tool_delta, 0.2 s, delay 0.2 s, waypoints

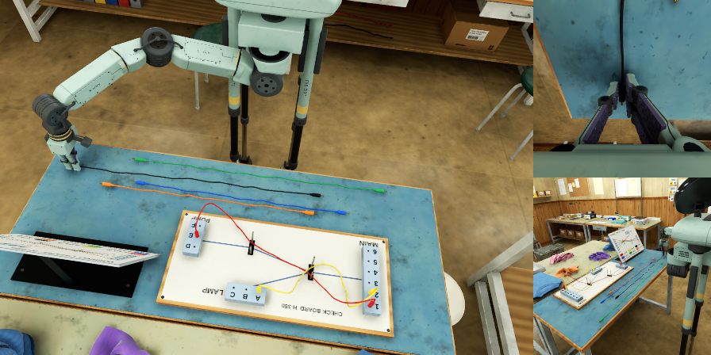R -581 1037 764, -9 100 0, -10 -1 -100, 10. Base. Camera 1860, 4 82 58, 100 -5 0

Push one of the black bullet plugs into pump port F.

R610499420480552486490 B500500500
